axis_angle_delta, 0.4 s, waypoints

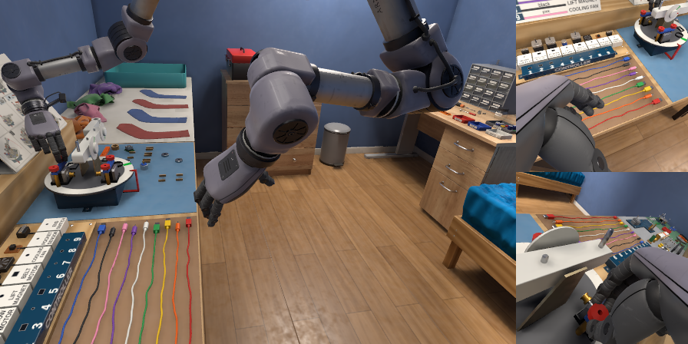R 350 -423 141, -9 9 -99, 7 99 9, 17, tips 15 31 124, 22 63 125, 5 63 125, -11 41 64, -27 38 57. L 180 211 269, -53 -26 -81, -77 55 32, 96, tips 15 12 123, 26 -105 124, 5 -106 125, -16 -106 122, -40 -102 103. Base. Camera 493 598 568, -60 -65 -46, -75 66 5

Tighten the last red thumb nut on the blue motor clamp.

right position: 0.0 0.0 0.0; rotation: -0.09 0.06 -0.99 49.5; gripper: 0.2; thumb: 0.2 1.7 -0.5; index: -0.1 -0.8 -0.2; middle: 0.0 -0.8 -0.3; ring: 0.0 0.0 -0.4; little: 0.0 0.0 -0.3
left position: 0.0 0.0 0.0; rotation: 0.32 0.17 0.93 0.3
base: 0.0 0.1 0.0
